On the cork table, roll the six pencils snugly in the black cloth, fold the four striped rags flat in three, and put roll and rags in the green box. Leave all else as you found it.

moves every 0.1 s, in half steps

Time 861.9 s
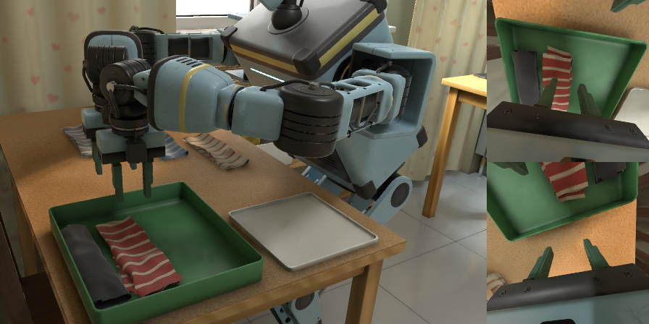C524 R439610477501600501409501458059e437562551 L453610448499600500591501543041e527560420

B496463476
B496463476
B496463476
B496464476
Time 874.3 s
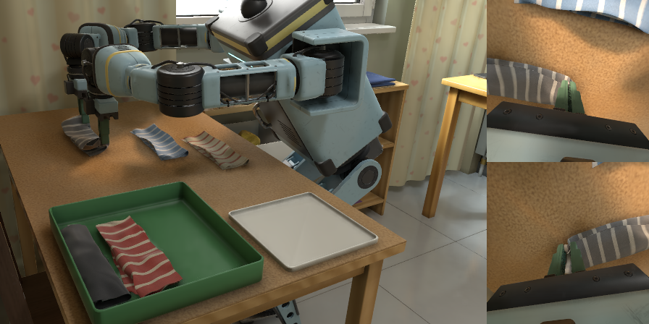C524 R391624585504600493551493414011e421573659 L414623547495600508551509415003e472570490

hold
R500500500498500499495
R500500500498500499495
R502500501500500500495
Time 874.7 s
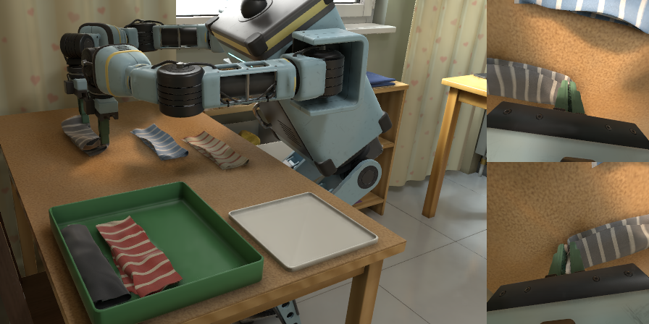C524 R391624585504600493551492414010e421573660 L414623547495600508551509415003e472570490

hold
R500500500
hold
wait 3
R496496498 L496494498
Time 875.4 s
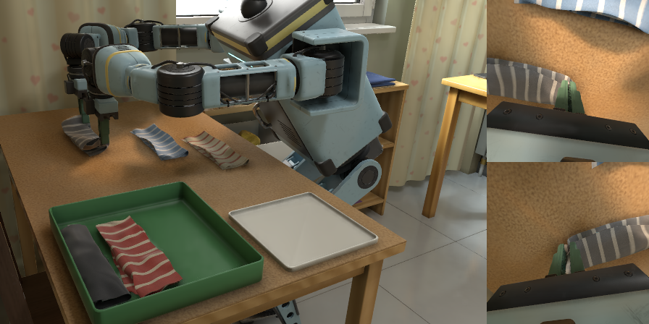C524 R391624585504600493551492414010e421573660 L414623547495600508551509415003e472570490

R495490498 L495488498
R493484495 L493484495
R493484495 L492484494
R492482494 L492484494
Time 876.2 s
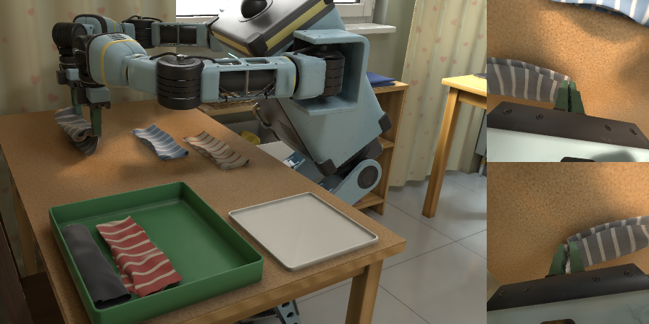C524 R387617583504600493551492414010e420569655 L410616544495600508551509415003e472566491

R484472491 L484472491
R488476493 L485476494
R492484494 L491484496
L495494496
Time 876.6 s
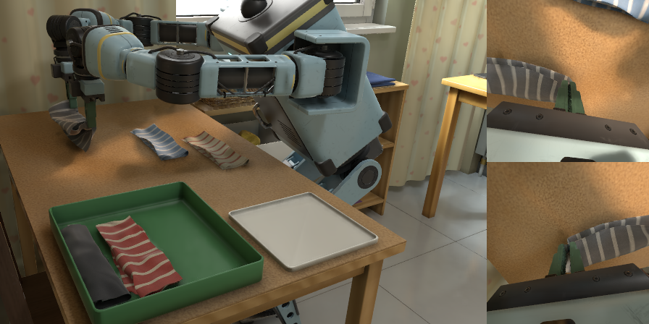C524 R385612581504600493551492414010e420567652 L408611543495600508551509415003e471564492

R498498499 L499498497
L500500500
hold
hold
R511478481 L511478479
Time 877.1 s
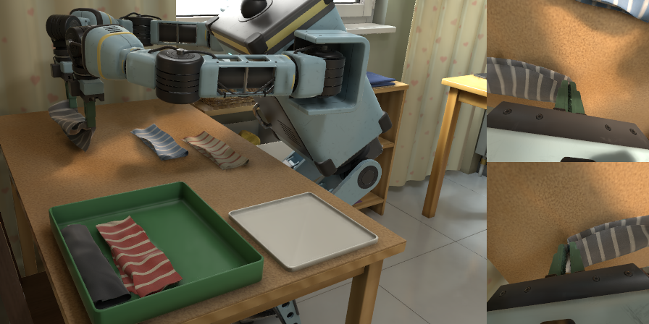C524 R385612581504600493551492414010e420567652 L407611543495600508551509415003e471563493

R522454459 L520456459e518472460
R525446452500498500500e495470461 L523446453
R520454459e497468466 L522454459
R517460466 L517460466
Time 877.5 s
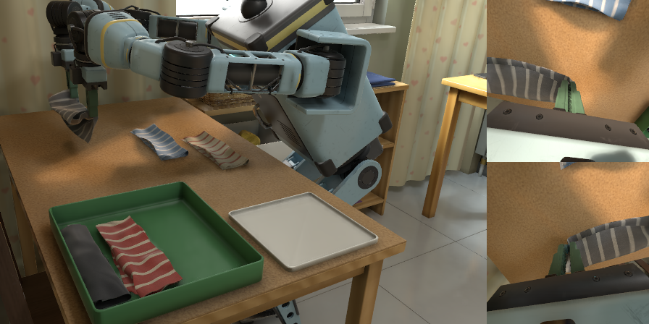C524 R389602572504600493552492415010e419561645 L412600534495600508551510415003e475558484

R515468470 L515468470
R514470473 L514470473
R511478479 L510478478
R506486487 L506484485
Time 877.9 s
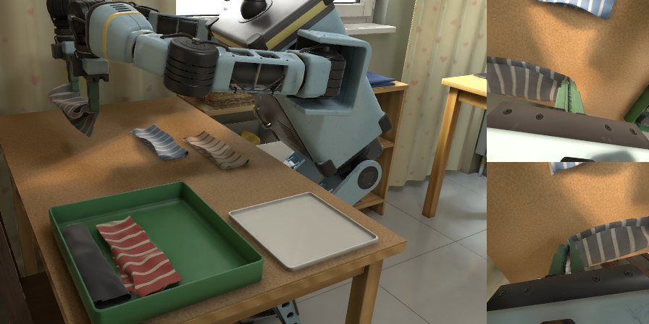C524 R392595566504600493552492415010e419558640 L415594528495600508551509415003e478555479

R503492493 L503492493
R502496496 L501496498
hold
L500500500
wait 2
B500501501
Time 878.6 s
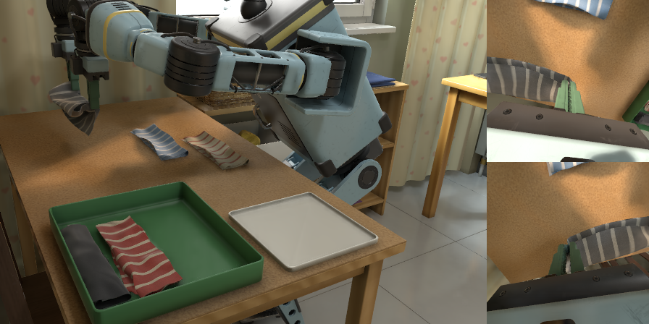C524 R392594565504600493552492415010e419558639 L415593527495600508551509415003e479555479

B500505503
B501509506
B502514509
B502519512
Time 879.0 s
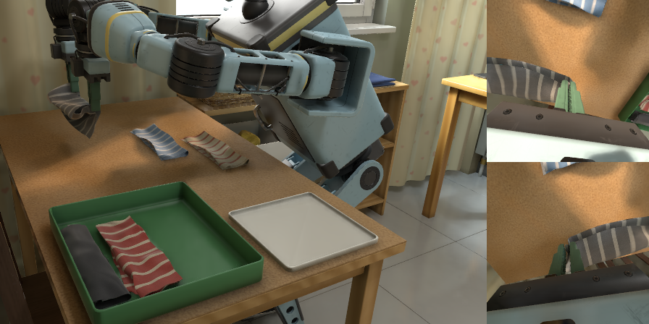C524 R394594560504600493553492416010e419558634 L417593522495600508553509415003e481555474

B502524515
B502527518
B503530520
B503533521
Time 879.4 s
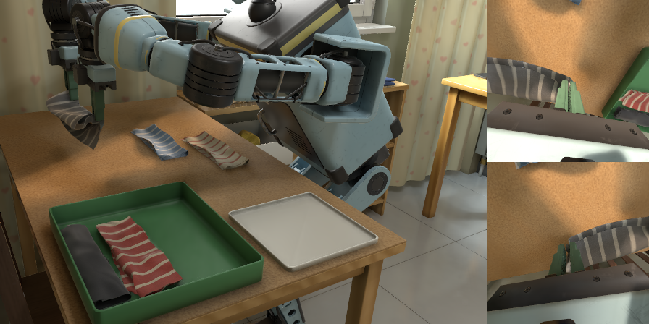C524 R399594541504600493557492419010e420558616 L425593504495600507557509418003e491555460

B503535523
B503536524
B503537524
B503537524
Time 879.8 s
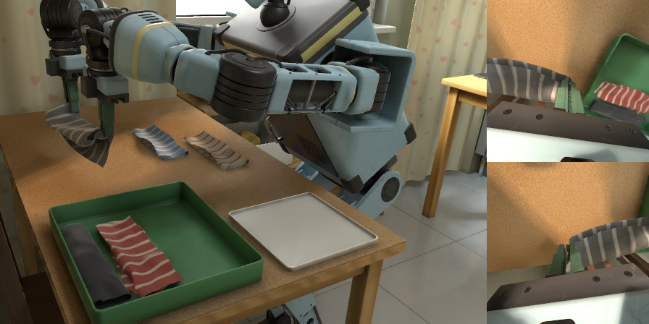C524 R408594515505600494563492423010e424558592 L436593481494600507563509422003e505555442

B503536524
B503535524
B503534522
B503532520
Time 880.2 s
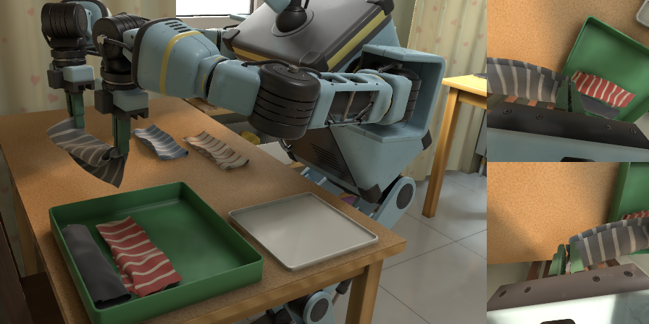C524 R417594494505600494568492427010e428558569 L447593461494600507567509427003e520555424

B503528518
B502524517
L499500502498498499500 B502520514
B501516511
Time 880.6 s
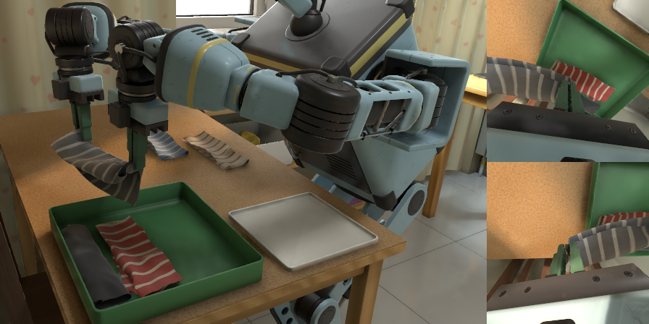C524 R426594474505600494572492431010e433558552 L458593443493600506572509431003e532555413

B501512507
B501507504
hold
hold
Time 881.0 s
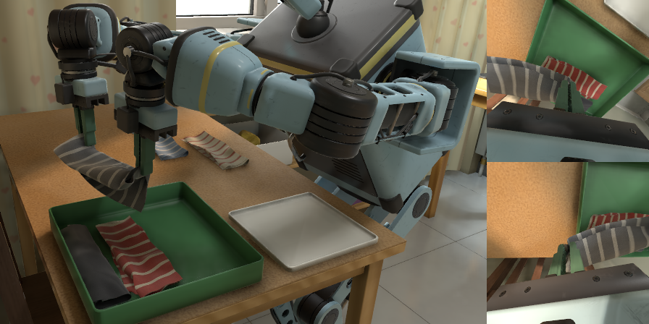C524 R429594469505600495573492432010e434558547 L461593438493600506573509432003e535555409

hold
hold
hold
R516500483500506500500 L510500476500506500500
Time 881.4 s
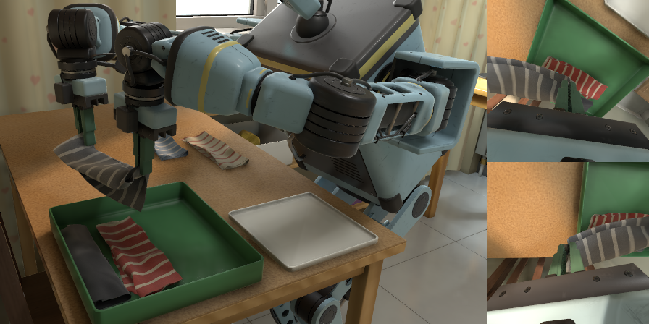C524 R429594469505600494573492432010e434558548 L461593439493600506573509432003e535555410

R534500467500512500500 L520500454500512500500
R542500459500514500500 L525502443500514500500
R539502460500514500500 L523502447500514500500
R535502465500514500500 L521502452500514500500
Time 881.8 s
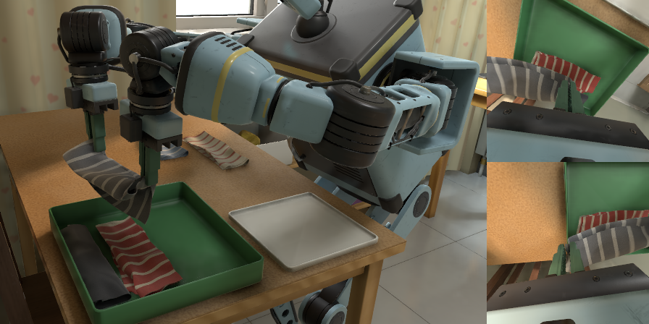C524 R436595462505600494566492425010e436558541 L466593428494600506566509425003e541556404

R535502470500512500500 L519502456500512500500
R534502471498512499500 L518502458500512500500
R532504471498510499500e512496477 L519502462500510500500e522498484
R529504473500508500500e513492475 L517504466500510500500e519496486
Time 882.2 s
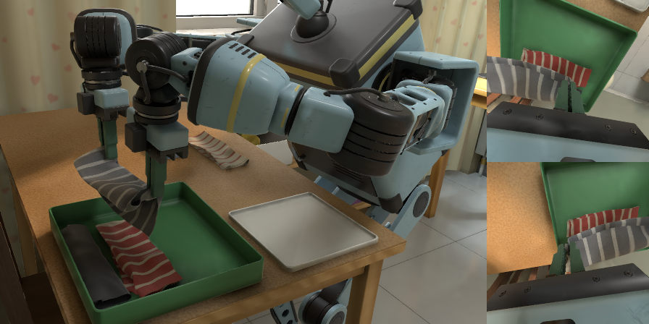C524 R444595455504600493559492420010e439558535 L470594419494600507559509420003e546557401

R527502477500508500500 L515504470500510500500
R526504481501508498500 L516504474500508500500
R522506485501508498500 L514506478500506500500
R518506488500506500500 L512506483500506500500
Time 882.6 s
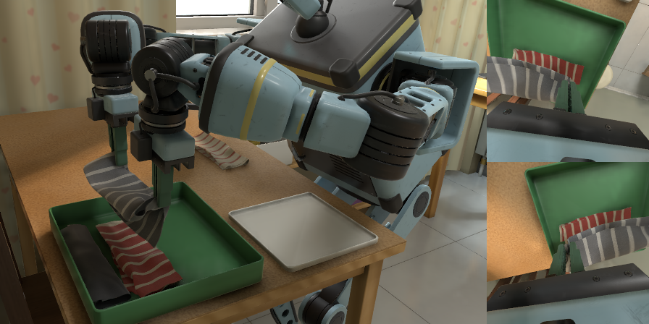C524 R449596451504600493554492416010e441557530 L473595413495600507554509416003e550558398

R517506492500504500500 L510506487
R513506495 L508504492500502500500
R510508498500502500500 L507506499
R508514501 L508512501
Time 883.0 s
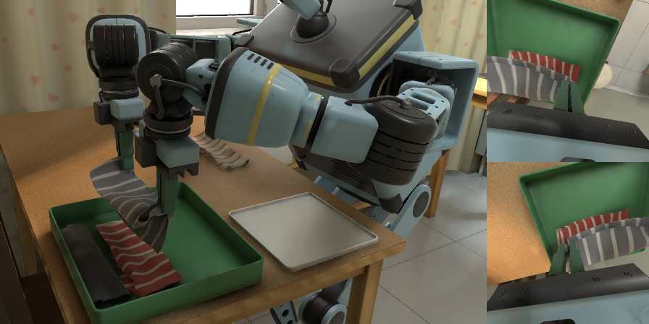C524 R452597450504600493552492415009e442558529 L475596412495600507552509415003e552559397

R509520504 L507520503
R508526506 L509528504
R508530506 L509530504
R507526503 L507526505500502500500
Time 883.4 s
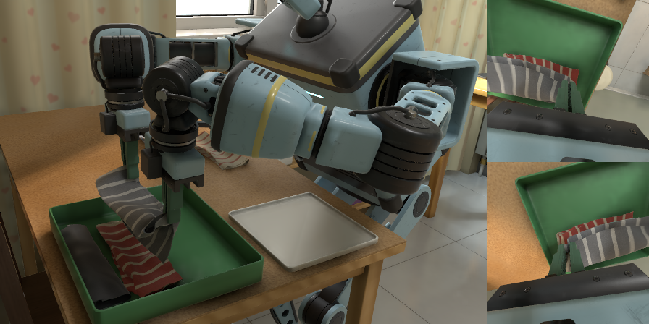C524 R454603451504600493552492415009e441561530 L477602412495600507553509415003e554562396

R504518502 L505518504
R501510503 L504510502
hold
L500500500
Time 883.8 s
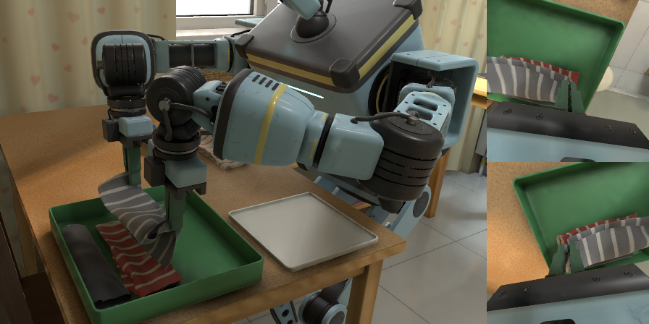C524 R455605451504600493552492415009e441563531 L478604413495600507552509415003e555563395

hold
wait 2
R507504503 L507504503
R514508508 L514508508
R518510510 L518510510
